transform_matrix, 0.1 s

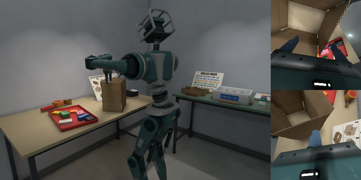R 634 -168 261, 1 67 -74, 94 25 23, 0. L 489 60 287, 0 0 -100, -58 82 0, 110. Base. Camera -631 980 552, 64 -73 -24, -75 -66 0
right matrix: -0.336 0.942 0.005 0.634 0.700 0.245 0.671 -0.168 0.631 0.229 -0.742 0.261; gripper: 0.000
left matrix: -0.817 -0.576 0.005 0.489 -0.576 0.817 -0.001 0.060 -0.003 -0.004 -1.000 0.287; gripper: 0.110
base: 0.000 0.000 0.000

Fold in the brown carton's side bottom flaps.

right matrix: -0.337 0.942 0.005 0.624 0.699 0.246 0.671 -0.154 0.631 0.230 -0.741 0.266
left matrix: -0.818 -0.576 0.006 0.493 -0.576 0.818 -0.002 0.056 -0.003 -0.005 -1.000 0.267
